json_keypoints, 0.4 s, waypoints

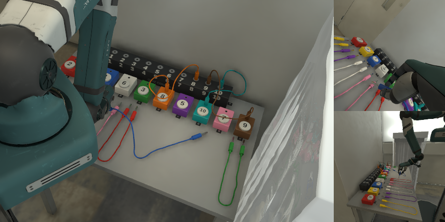R 332 236 836, 24 15 -96, 71 64 28, 2, tips 18 35 124, 16 58 126, 7 45 63. Base. Camera -12 -411 1653, 46 48 -75, 79 -60 9
{"arm": {"points": [302.3, 218.7, 951.5, 323.9, 229.1, 833.4, 339.6, 243.3, 839.6], "thumb": [17.7, 34.6, 124.1], "index": [15.7, 58.4, 125.6], "middle": [6.6, 45.0, 62.8]}, "base": [0.0, 0.0, 0.000]}

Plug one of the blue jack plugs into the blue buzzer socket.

{"arm": {"points": [251.9, 301.8, 945.9, 297.9, 301.0, 834.6, 302.9, 320.0, 838.3], "thumb": [19.3, 49.3, 119.0], "index": [19.0, 42.9, 119.1], "middle": [6.6, 45.1, 62.8]}, "base": [0.2, 0.0, 0.000]}
